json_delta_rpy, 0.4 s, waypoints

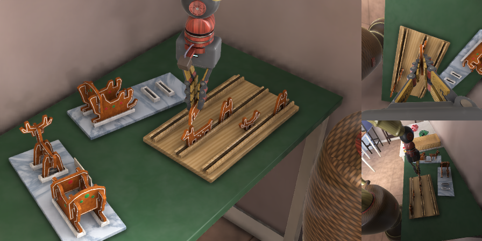R 466 181 154, 2 -6 -100, 95 31 0, 7. Camera -186 1104 997, 47 -62 -63, -78 -63 4

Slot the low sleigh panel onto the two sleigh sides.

{"arm": {"position": {"x": 112.7, "y": 3.8, "z": -2.8}, "rotation": {"roll": -0.3, "pitch": -0.2, "yaw": 26.1}, "grip": 0.06}}
